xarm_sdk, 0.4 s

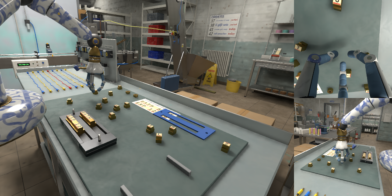R 501 178 70, -8 0 -100, 63 78 -5, 29, tips 0 -23 146, 19 11 146, -20 11 146. Base. Camera 178 -646 346, 61 71 -35, 77 -64 4
arm.set_servo_cartesian([501.2, 177.5, 69.9, -177.0, -3.5, 140.8])
arm.set_gripper_position(175)
arm.move_thumb(0.0, -22.8, 146.3)
arm.move_index(19.2, 11.3, 146.0)
arm.move_middle(-19.7, 11.3, 146.3)
base.move(0.0, 0.0, 0.0)

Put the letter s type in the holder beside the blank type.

arm.set_servo_cartesian([535.6, 252.7, 62.7, -176.8, -4.5, 160.2])
arm.set_gripper_position(177)
arm.move_thumb(0.0, -22.9, 146.3)
arm.move_index(19.3, 11.3, 146.0)
arm.move_middle(-20.0, 11.4, 146.5)
base.move(-0.1, 0.0, 0.0)
